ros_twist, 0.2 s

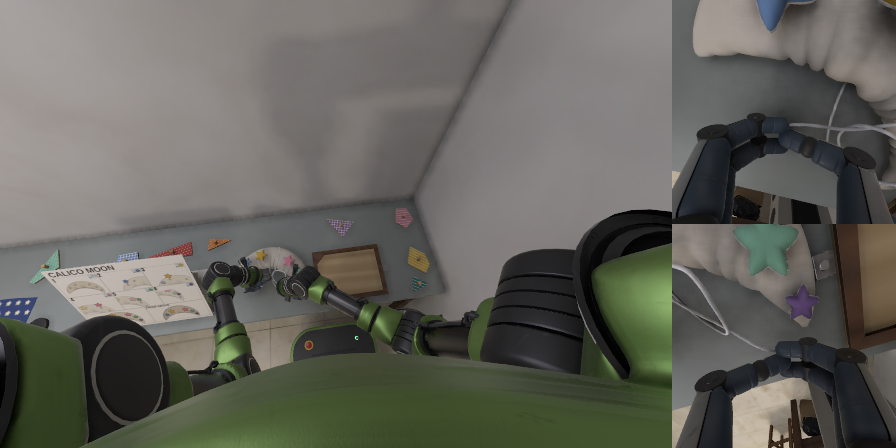R 312 120 36, 0 -2 -100, -23 -97 2, 0, tips 0 -2 127, 12 1 129, -12 1 129. L 375 265 15, 0 0 -100, 27 -96 0, 0, tips 0 4 126, 12 -4 129, -12 -1 129. Base. Head -8 62. Camera 96 -8 993, 46 -7 -88, -14 -99 0

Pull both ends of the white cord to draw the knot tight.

right_twist: {linear: {x: 0.076, y: -0.026, z: 0.129}, angular: {x: -0.23, y: -0.01, z: 0.00}}
right_gripper: {position: 0.000}
right_thumb: {thumb_x: 0.000, thumb_y: 0.000, thumb_z: 0.000}
right_index: {index_x: 0.000, index_y: 0.000, index_z: 0.000}
right_middle: {middle_x: 0.000, middle_y: 0.000, middle_z: 0.000}
left_twist: {linear: {x: 0.013, y: 0.021, z: -0.013}, angular: {x: 0.00, y: 0.01, z: 0.42}}
left_gripper: {position: 0.000}
left_thumb: {thumb_x: 0.000, thumb_y: 0.000, thumb_z: 0.000}
left_index: {index_x: 0.000, index_y: 0.000, index_z: 0.000}
left_middle: {middle_x: 0.000, middle_y: 0.000, middle_z: 0.000}
cmd_vel: {linear: {x: 0.000, y: 0.000}, angular: {z: 0.00}}
head: {pan: 0.00, tilt: 0.00}
